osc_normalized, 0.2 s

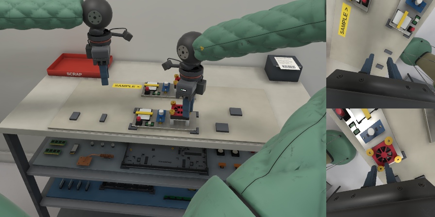R 678 -194 75, 0 1 -100, 98 -17 0, 24. L 701 88 141, 0 0 -100, -93 -36 0, 38. Camera -11 -280 569, 79 19 -58, 24 -97 1

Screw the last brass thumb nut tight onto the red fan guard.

[0.000, 0.003, -0.004, 0.000, 0.001, 0.590, 0.57, 0.000, 0.000, 0.000, 0.000, 0.000, 0.000, 0.31]
